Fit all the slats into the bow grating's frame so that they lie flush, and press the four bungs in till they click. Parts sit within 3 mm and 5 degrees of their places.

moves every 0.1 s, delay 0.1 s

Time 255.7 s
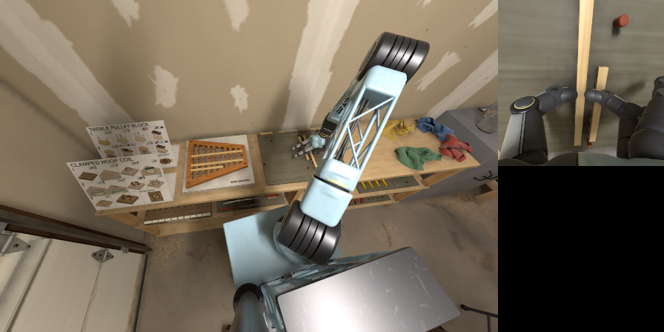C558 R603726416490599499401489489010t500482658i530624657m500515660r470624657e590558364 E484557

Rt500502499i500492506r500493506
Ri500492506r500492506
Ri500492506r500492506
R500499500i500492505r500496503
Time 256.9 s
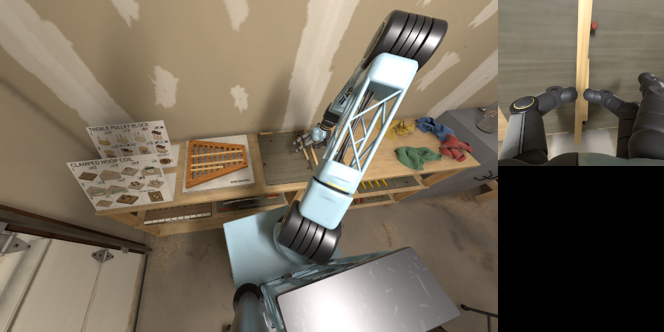C558 R597709416489599500401489496009t500482658i530606670m500514660r470610669e583544357 E484557

R432494494499519501500e454483503
R431495494500519501500r500504497
R433495494500519501500
R433496494500519501500
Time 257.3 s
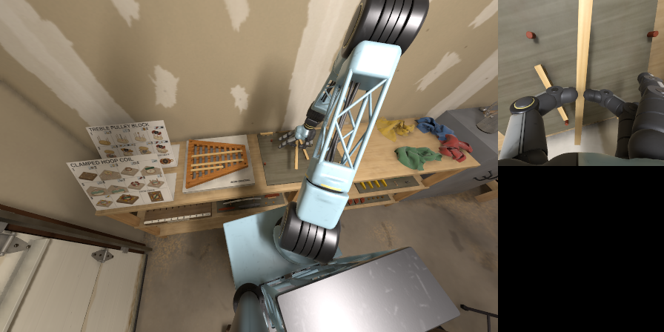C558 R571706414488599503403488521009t500482658i530605671m500514660r470611668e565537357 E484557

R432497494500519501500
R432497493499518501500
R435497494499518501500
R437498494500518500500
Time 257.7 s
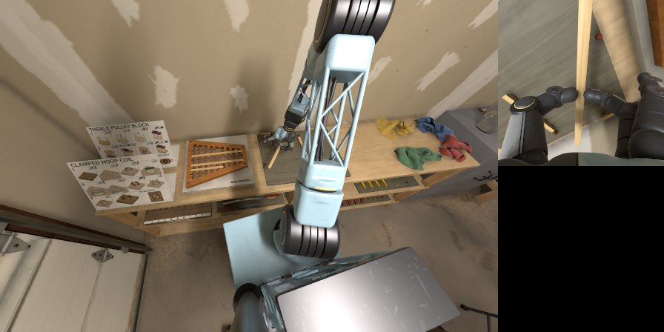C558 R543705412489599506413487547009t500482658i530605671m500514660r470611668e546533356 E484557

R438499494500517500500e461497495
R439500494501517501500e468498495
R440500495501517501500e468500495
R439501494500517500500e463501495
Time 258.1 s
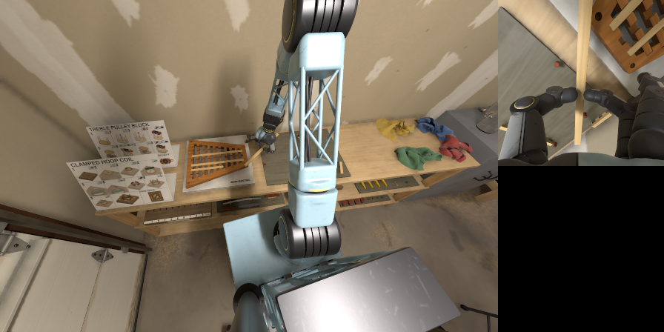C558 R514704410490599510430486570009t500482658i530605671m500514660r470611668e525531354 E484557

R437502494500517500500e460503494
R438503494501518501500e457505493
R439504494501518501500e455506492
R439504494501517500500e455508491
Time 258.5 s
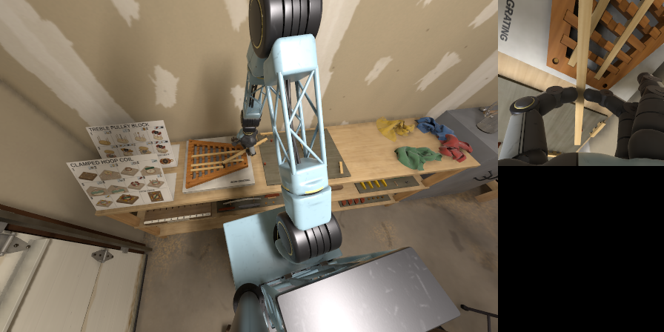C558 R491705408492599512447486584009t500482658i530605671m500514660r470611668e511532352 E484557

R439505495500517500500e455510490
R439505494501518500500e456511488
R440505494501518500500e458512488
R447507495501515500500e460513489
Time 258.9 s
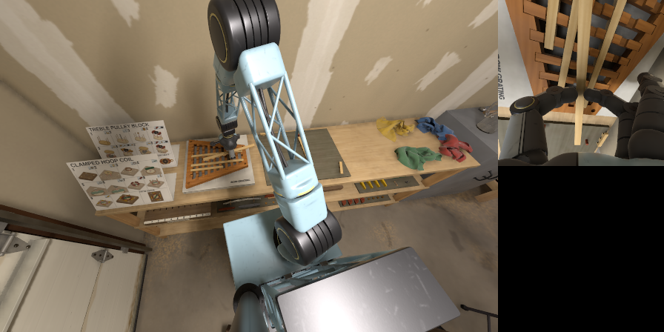C558 R466707406495599514469485594009t500482658i530605671m500514660r470611668e493536348 E484557

R458510496501512501500
R477513498501507501500
R492513499
R499508500
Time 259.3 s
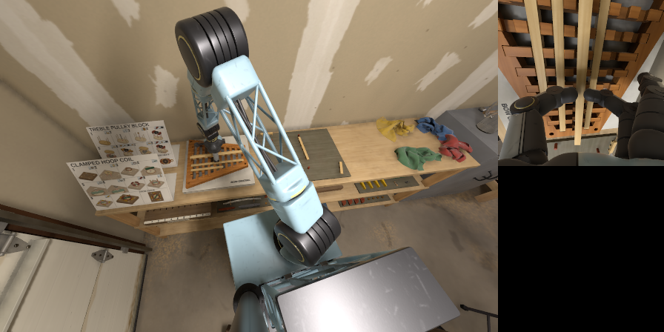C558 R448711405498599516486484598009t500482658i530605671m500514660r470611668e478542345 E484557

R500503500500500500500
hold
hold
hold
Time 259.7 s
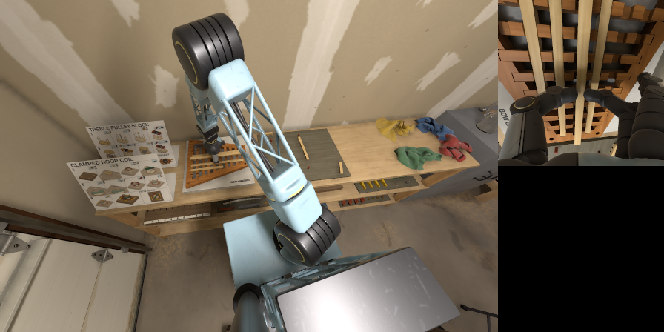C558 R448713405498599516487484598009t500482658i530605671m500514660r470611668e477544345 E484557

hold
hold
R500501500501501500500
R500503499502501500500
R500504499
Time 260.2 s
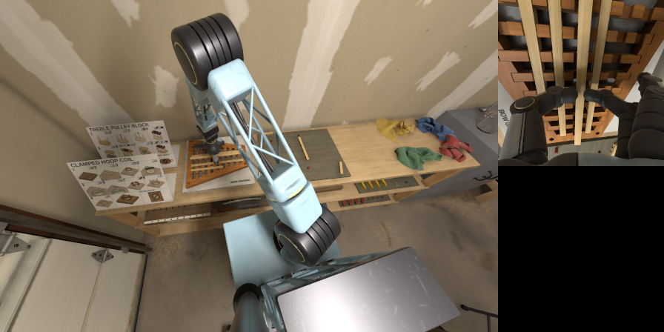C558 R448714405498599517488483598009t500482658i530605671m500514660r470611668e476544345 E484557

R501504500
R501504500
R500504500
R500504500
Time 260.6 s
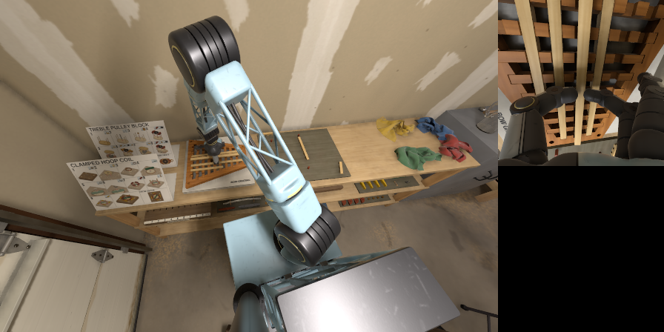C558 R448715405498598518488482598009t500482658i530605671m500514660r470611668e474545345 E484557

R500504500
R500504500
R500504500
R500503499
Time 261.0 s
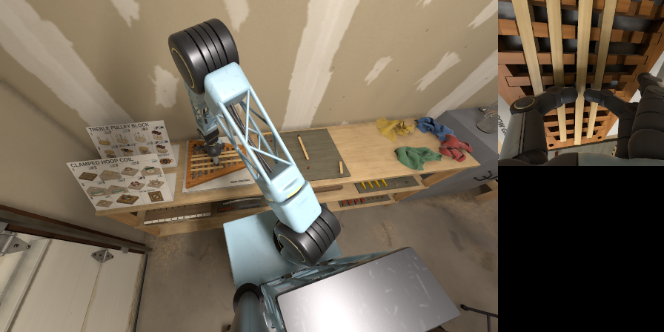C558 R448717405498598518488482598009t500482658i530605671m500514660r470611668e474547346 E484557

R501502498
R501502499496500500500
R500502501493500499500
R500502503493500499500m500496498
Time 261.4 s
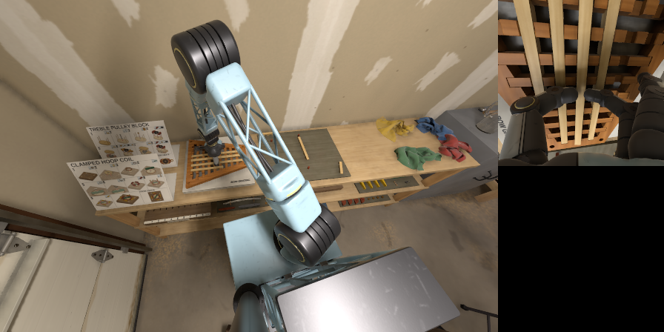C558 R448718405498599515488485598009t500483658i530605671m500515660r470611668e475547347 E484557

R500501501497500500500
hold
hold
R500499500
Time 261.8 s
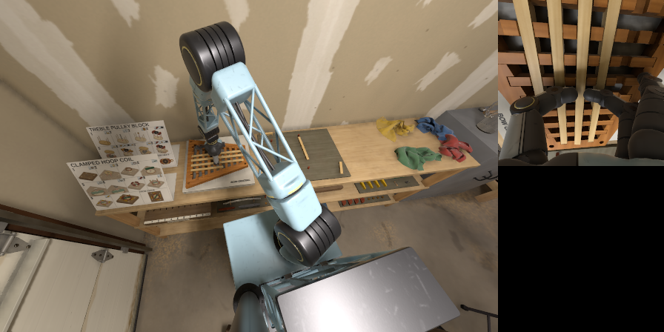C558 R448719405499599510488489599009t500482658i530605671m500514660r470611668e477549351 E484557

R500499500
Rt500502499m500498499r500502499
Rt500501500m500499500r500501500
Rt500499500m500501500
hold
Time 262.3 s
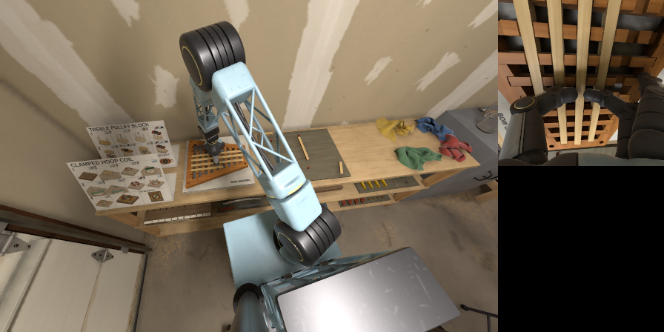C558 R448719405499599510488489599009t500482658i530605671m500514660r470612668e477548351 E484557

Rt500498500m500502500
Rt500497500i500509494m500503500r500506495
Rt500498500i500514491m500503500r500507495
Ri500515489r500505496
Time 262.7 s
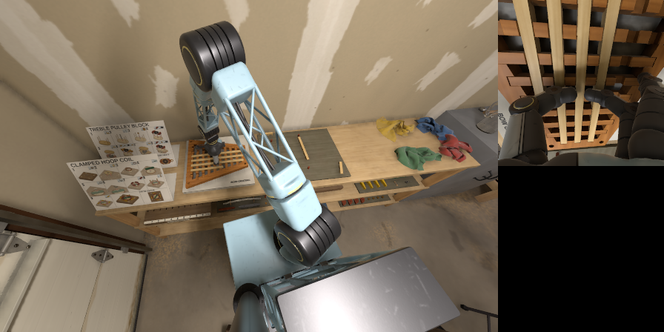C558 R448719405499599510488489599013t500480658i530609669m500516660r470611668e477548351 E484557

R500497500i500511491r500512490
R501489500r500510492
R506481501500498500500i500506495r500510492
R518474503500495500500r500507493
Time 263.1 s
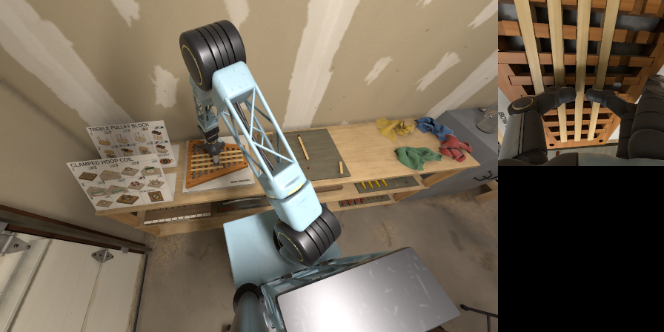C558 R448717405499599510488489599015t500480658i530618663m500518660r470618663e478547350 E484557

R533476506500490500500i500504497r500504497
R546483508500486500500i500503497r500503497
R554492509499483500500i500502498e541488510
R558496510499482500500e538491510
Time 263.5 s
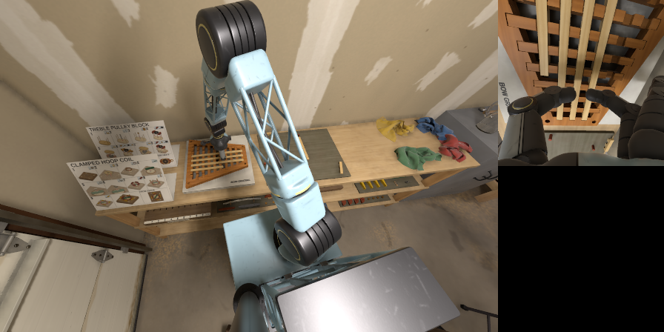C558 R463708407497599511472489595015t500480658i530623659m500518660r470624658e495538351 E484557

R559496510500482500500e537492509
R560495510500482500500e538492509
R560496510500482500500e538494508
R559497510500481500500e538496508
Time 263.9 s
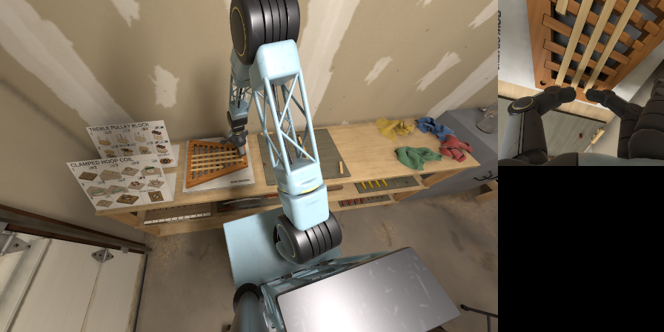C558 R487706411495599509448489585015t500480658i530624657m500518660r470625657e511535354 E484557

R559498510500481500500e536498507
R560498510500481500500e535499506
R560498510500481500500e533500506
R560498511500482500500e530502506
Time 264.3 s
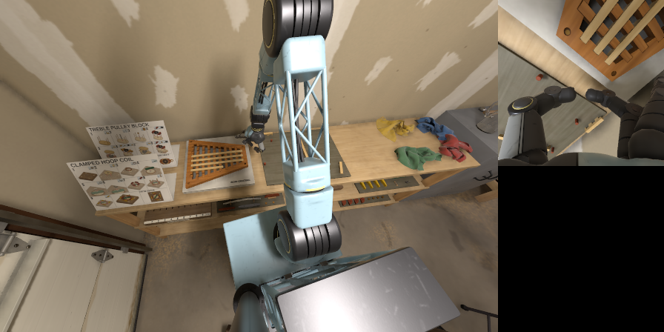C558 R509705414493599508429489570015t500480658i530624657m500518660r470625656e523534356 E484557

R559499511500482500500e534503507
R559501510500481500500e542505507
R561502510500481500500
R563503511500480500500
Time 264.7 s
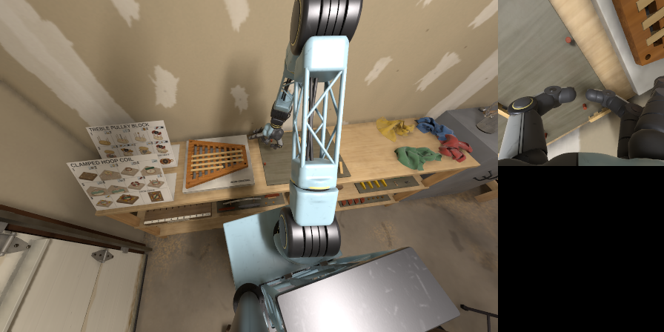C558 R534705418491599505413489549015t500480658i530624657m500518660r470625656e538535359 E484557

R565504511500480500500
R567504511500479500500
R568505511500479500500
R568506512501480500500
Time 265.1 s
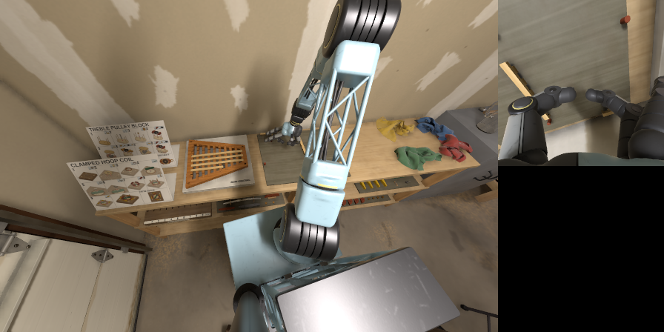C558 R561706422489599502403489521015t500480658i530624657m500518660r470625656e560539361 E484557

R562508511501481500500e540519502
R551512508501484500500e532519504
R536518506500489499500e524520507
R521524504500494499500e517521510
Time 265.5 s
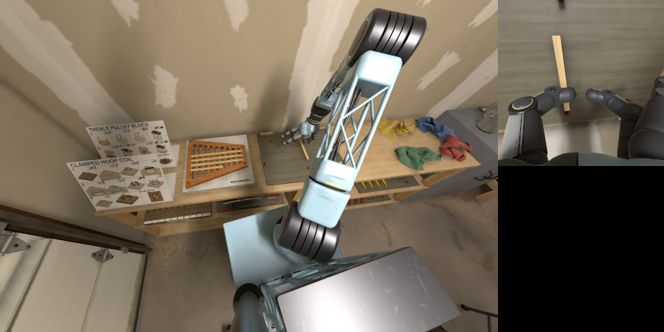C558 R586710426489599499401489493015t500480658i530624657m500518660r470625656e577547361 E484557

R510526502500497499500
R503521501
R500513499
R500506499
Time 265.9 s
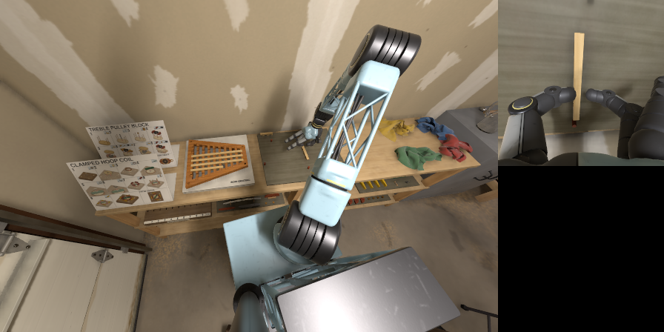C558 R592719427490599498401489487015t500480658i530624657m500518660r470625656e583555365 E484557

hold
hold
hold
hold
R500503501
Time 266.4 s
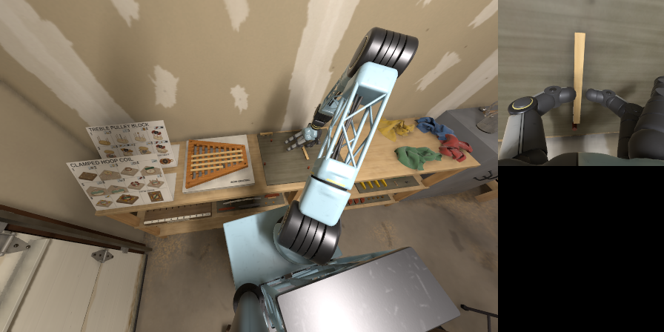C558 R592721427490599498401490487015t500480658i530624657m500518660r470625656e583556366 E484557

R501506503501500501500
R502509503
R502509502
R500508501
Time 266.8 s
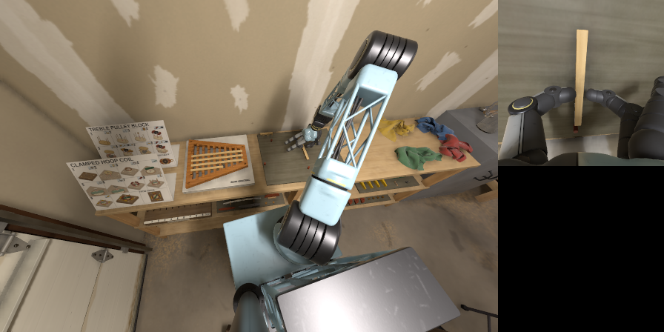C558 R593724428489599499401489487015t500480658i530624657m500518660r470625656e585559367 E484557

R499506501
R500503500
hold
Rt500502500m500498500
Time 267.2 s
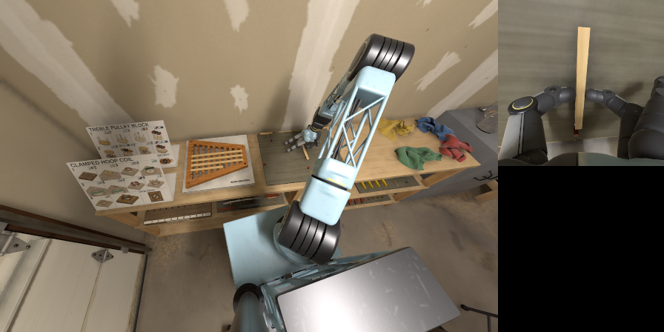C558 R593726428489599499401489487015t500480658i530624657m500518660r470625656e585560368 E484557

Rt500505500m500495500
hold
R500500500t500505500m500495500
Rt500500499m500499499
Rt500501498i500497502m500496497r500497503
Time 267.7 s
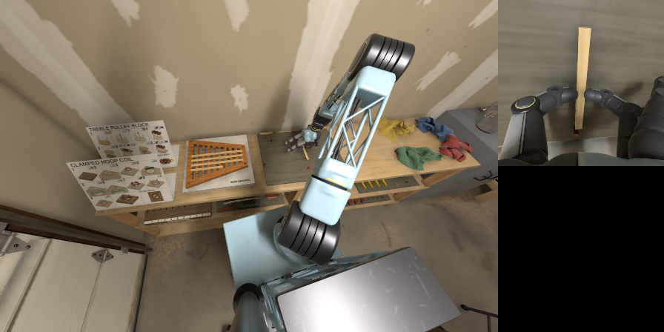C558 R593726428489599499401489487009t500483659i530624657m500515661r470625656e586560368 E484557

Ri500493506m500495497r500493506
Rt500502499i500493506r500493506
Ri500492506r500492506
Rt500503499i500492506r500492506
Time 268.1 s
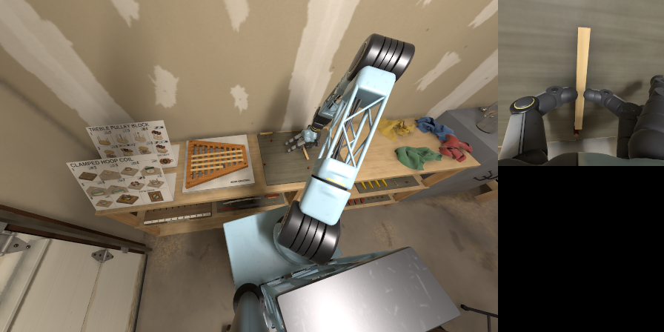C558 R593726428489599499401489487009t500482658i530619661m500514660r470620661e586560368 E484557

Ri500492506r500492506
R500499500i500492505r500492505
R500493500
R500484500r500496503
